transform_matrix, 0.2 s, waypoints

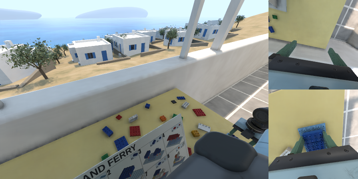R 142 -665 31, 1 0 -100, -100 1 -1, 62. L 463 368 399, 1 0 -100, 0 100 0, 110. Base. Head -31 37. Camera 199 -45 575, 69 -41 -60, -51 -86 0
right matrix: -0.013 -1.000 0.007 0.142 -1.000 0.013 0.000 -0.665 0.000 -0.007 -1.000 0.031; gripper: 0.062
left matrix: -1.000 0.000 0.010 0.463 0.000 1.000 0.000 0.368 -0.010 0.000 -1.000 0.399; gripper: 0.110
base: 0.000 0.000 0.000
head: -0.541 0.642

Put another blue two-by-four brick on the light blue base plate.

right matrix: -0.012 -1.000 0.005 0.144 -1.000 0.012 0.001 -0.665 -0.001 -0.005 -1.000 0.030; gripper: 0.052
left matrix: -1.000 0.000 0.009 0.463 0.000 1.000 0.000 0.368 -0.009 0.000 -1.000 0.399
